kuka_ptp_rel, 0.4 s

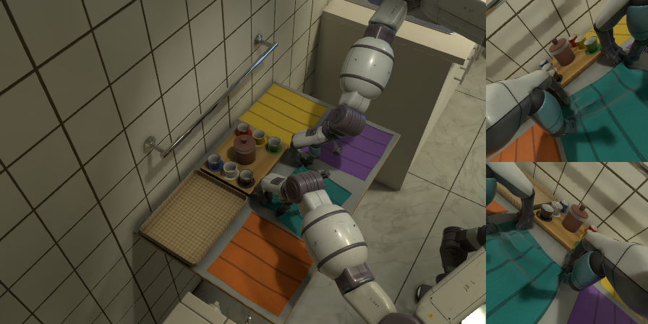R joints 127 26 -128 112 -137 60 -70, 696 -19 25, -1 1 -100, 100 -3 -1, 0, tips 22 49 152, 30 69 154, 6 68 153. L joints 67 47 -50 108 44 -64 25, 734 173 21, 1 0 -100, -91 41 -1, 42, tips 22 -27 153, 30 -89 155, 6 -91 154. Torso joints 444. Base. Camera 507 987 1278, 24 -58 -78, -94 -35 -2

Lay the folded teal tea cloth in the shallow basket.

L: PTP_REL {A1 -0.38, A2 0.49, A3 0.13, A4 0.66, A5 -0.03, A6 0.03, A7 0.23}
L: GRIP(59.2)
L: SET_thumb({thumb_x -0.3, thumb_y 7.5, thumb_z 0.0})
L: SET_index({index_x 0.0, index_y -4.6, index_z 0.3})
L: SET_middle({middle_x -0.4, middle_y -5.7, middle_z 0.0})
